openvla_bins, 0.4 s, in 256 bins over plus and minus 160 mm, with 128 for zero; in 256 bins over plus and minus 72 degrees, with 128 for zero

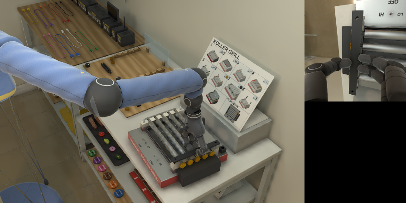R 191 216 1548, 10 86 49, -45 -40 79, 17, tips 0 -22 159, 15 18 160, -15 17 160. Base. Camera 2160, 0 -78 -63

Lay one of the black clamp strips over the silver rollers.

128 132 132 128 128 128 3 128 128 128 128 128 128 128 128 128 128 128 128
